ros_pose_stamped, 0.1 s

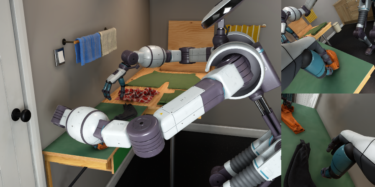R 755 -166 902, 0 -1 -100, 71 70 -1, 61, tips 21 17 153, 30 99 154, 6 98 154. L 691 264 806, -10 -23 -97, 41 88 -25, 7, tips 21 -43 154, 30 -69 155, 6 -71 155. Base. Camera 110 1500 1491, 27 -91 -31, -96 -27 -2
right_pose: {position: {x: 0.7554, y: -0.1656, z: 0.9015}, orientation: {x: 0.385, y: 0.923, z: -0.004, w: 0.001}}
right_gripper: {position: 0.0608}
right_thumb: {thumb_x: 0.0214, thumb_y: 0.0173, thumb_z: 0.1532}
right_index: {index_x: 0.0297, index_y: 0.0987, index_z: 0.1542}
right_middle: {middle_x: 0.0061, middle_y: 0.0982, middle_z: 0.1541}
left_pose: {position: {x: 0.6911, y: 0.2642, z: 0.8057}, orientation: {x: -0.214, y: -0.968, z: 0.125, w: 0.025}}
left_gripper: {position: 0.0069}
left_thumb: {thumb_x: 0.0213, thumb_y: -0.0429, thumb_z: 0.1535}
left_index: {index_x: 0.0300, index_y: -0.0693, index_z: 0.1553}
left_middle: {middle_x: 0.0057, middle_y: -0.0712, middle_z: 0.1549}
base: {forward: 0.0000, left: 0.0000, turn_left: 0.000}

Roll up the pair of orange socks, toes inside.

right_pose: {position: {x: 0.7555, y: -0.1656, z: 0.9014}, orientation: {x: 0.385, y: 0.923, z: -0.004, w: 0.001}}
right_gripper: {position: 0.0611}
right_thumb: {thumb_x: 0.0214, thumb_y: 0.0170, thumb_z: 0.1530}
right_index: {index_x: 0.0294, index_y: 0.0981, index_z: 0.1542}
right_middle: {middle_x: 0.0061, middle_y: 0.0980, middle_z: 0.1541}
left_pose: {position: {x: 0.6911, y: 0.2642, z: 0.8047}, orientation: {x: -0.214, y: -0.968, z: 0.125, w: 0.025}}
left_gripper: {position: 0.0000}
left_thumb: {thumb_x: 0.0213, thumb_y: -0.0474, thumb_z: 0.1527}
left_index: {index_x: 0.0300, index_y: -0.0623, index_z: 0.1553}
left_middle: {middle_x: 0.0057, middle_y: -0.0652, middle_z: 0.1549}
base: {forward: 0.0001, left: 0.0001, turn_left: 0.000}
